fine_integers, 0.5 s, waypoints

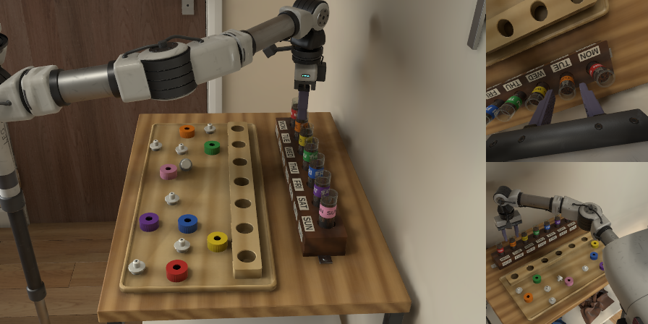R 796 365 122, 0 0 -100, -15 99 0, 44. Base. Camera 939 -804 696, -20 83 -53, 97 25 2
79567,36539,12172,-2367,31303,15,4421,0,0,0

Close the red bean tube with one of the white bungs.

71784,34457,17816,-2362,31298,10,3521,0,-2,1
